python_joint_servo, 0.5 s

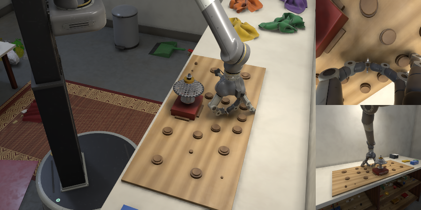R joints 2 85 -51 79 59 63 -97, 571 -343 28, 0 0 -100, 100 9 0, 10, tips 0 -19 158, 30 112 167, 0 14 160, -30 109 170. Torso joints 914. Base. Camera 22 -1267 924, 21 74 -64, 96 -28 -1
arm.servo_j([0.033, 1.484, -0.896, 1.378, 1.022, 1.098, -1.685])
arm.gripper.move(0.010)
arm.move_thumb(0.000, -0.019, 0.158)
arm.move_index(0.030, 0.112, 0.167)
arm.move_middle(0.000, 0.014, 0.160)
arm.move_ring(-0.030, 0.109, 0.170)
torso.move(0.914)
base.move(0.000, 0.000, 0.000)

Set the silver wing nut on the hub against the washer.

arm.servo_j([-0.030, 1.336, -0.948, 1.534, 0.950, 1.151, -1.737])
arm.gripper.move(0.000)
arm.move_thumb(0.000, -0.014, 0.155)
arm.move_index(0.030, 0.098, 0.176)
arm.move_middle(0.000, 0.005, 0.156)
arm.move_ring(-0.030, 0.107, 0.171)
